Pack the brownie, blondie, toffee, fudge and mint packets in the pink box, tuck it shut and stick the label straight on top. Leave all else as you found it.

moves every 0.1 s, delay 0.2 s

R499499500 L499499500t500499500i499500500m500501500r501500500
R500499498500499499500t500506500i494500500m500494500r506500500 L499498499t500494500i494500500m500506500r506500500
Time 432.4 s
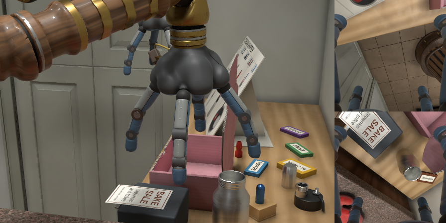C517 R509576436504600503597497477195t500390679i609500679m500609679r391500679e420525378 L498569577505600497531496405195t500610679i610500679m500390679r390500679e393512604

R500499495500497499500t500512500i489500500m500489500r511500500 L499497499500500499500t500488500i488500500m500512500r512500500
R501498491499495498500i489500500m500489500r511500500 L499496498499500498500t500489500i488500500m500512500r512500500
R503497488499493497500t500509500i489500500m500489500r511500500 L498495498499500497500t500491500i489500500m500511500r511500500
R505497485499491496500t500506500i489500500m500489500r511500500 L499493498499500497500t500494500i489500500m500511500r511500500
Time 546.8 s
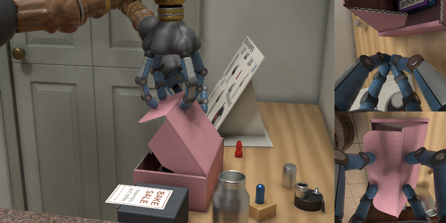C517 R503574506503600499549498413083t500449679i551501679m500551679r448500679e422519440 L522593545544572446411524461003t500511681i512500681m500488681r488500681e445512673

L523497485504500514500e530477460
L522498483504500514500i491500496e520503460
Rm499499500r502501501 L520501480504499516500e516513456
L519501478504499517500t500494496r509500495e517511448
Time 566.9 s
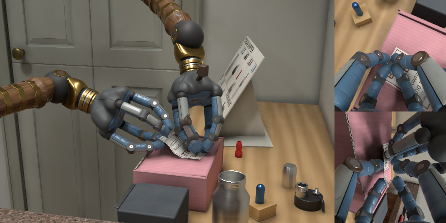C517 R495594501590534474504433426031t500470682i521500679m500520679r474501679e371560436 L519600496509582443439459432008t500515679i515500679m498486678r485500679e470505624

R487496504t500513495i488500494m500488494r514499494e497501499
Rt500506497i494500497m500494497r507499497e500501500 Lm500490505
Rt500501500i499501500m501498500r501500500 Lm500489505
Rt500498501i502501501m501501501r497502501 Lm501489505
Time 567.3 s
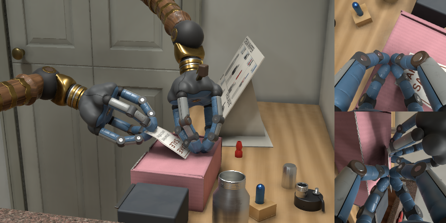C517 R489592504591534475504433426006t500485676i511499674m499510674r487499674e368560435 L519600496509582443439459432009t500515679i515500679m498486678r486500679e470505624

Rt500497502i504501502m501503502r496502502
Rt500499500i500501499m501499499r499502500 L499501501r491496503
Rt500498501i500501500m501500500r499502501 L499494504m501488506
Ri499500500 L500487509m501489505r491496503e502491507
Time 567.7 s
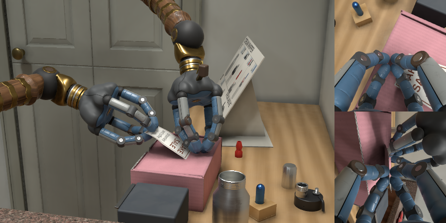C517 R489592504591534475504433426008t500485676i514500675m500512675r486499674e369560435 L519600496509582443439459432009t500515679i515500679m499486678r486500679e470505624

L501482514r495498502
L502479522m500503498r505502498
Rt500499501 L503481531m500509496r507504497
R500496500500501500500r499502501 L505483536501501500500m500509496r507503497e495491528
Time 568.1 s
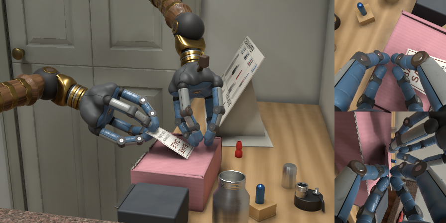C517 R489593503591534475504433425009t500484676i514500676m500512675r486500675e368560435 L520594501509582443439459432020t500515679i515500679m500475684r477496682e471501628

R502490500m500499500 L506485537m500506497e495490526
R505488499500501500500 L505487532r502501499e494494523
R509489497 L503490523500500500500e495498516
R513491496i499500500 L501494513m500501500e497500508
